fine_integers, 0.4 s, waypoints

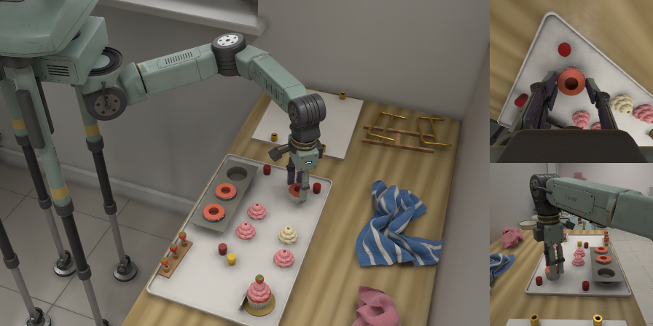R 772 -131 869, 0 0 -100, 39 -92 0, 51. Camera 783 -1217 1940, -10 73 -68, 99 14 0
77220,-13125,86898,-30793,-6182,22,5088

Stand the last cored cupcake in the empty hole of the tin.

74688,-12480,89722,-30852,-5880,31,4059
